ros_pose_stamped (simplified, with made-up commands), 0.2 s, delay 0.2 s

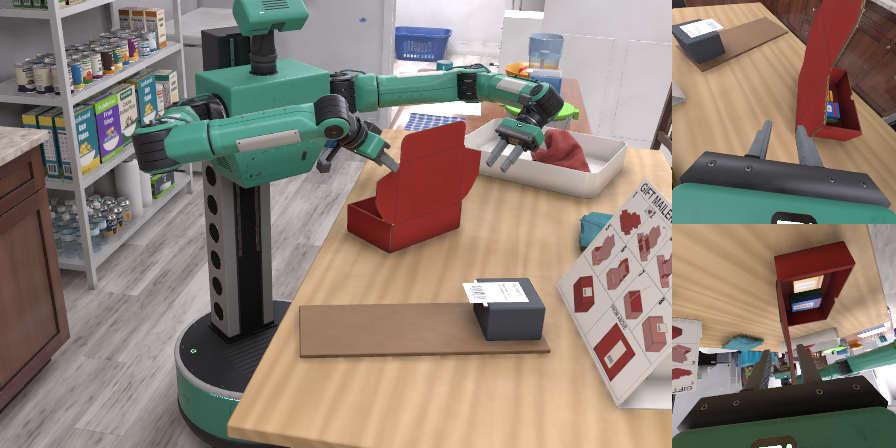R 628 -43 242, -2 76 -65, -100 -1 1, 37. L 665 295 177, 1 -77 -64, -100 -1 0, 35. Base. Camera 1825 -1113 838, -72 56 -42, 61 79 1
right_pose: {position: {x: 0.6281, y: -0.0428, z: 0.2418}, orientation: {x: -0.646, y: 0.639, z: 0.301, w: 0.289}}
right_gripper: {position: 0.0367}
left_pose: {position: {x: 0.6646, y: 0.2948, z: 0.1774}, orientation: {x: 0.646, y: -0.636, z: 0.301, w: 0.297}}
left_gripper: {position: 0.0353}
base: {forward: 0.0000, left: 0.0000, turn_left: 0.000}

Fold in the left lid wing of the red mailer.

right_pose: {position: {x: 0.6269, y: -0.0436, z: 0.2424}, orientation: {x: -0.645, y: 0.640, z: 0.299, w: 0.292}}
left_pose: {position: {x: 0.6628, y: 0.2949, z: 0.1784}, orientation: {x: 0.647, y: -0.635, z: 0.302, w: 0.295}}
base: {forward: -0.0001, left: 0.0002, turn_left: 0.000}
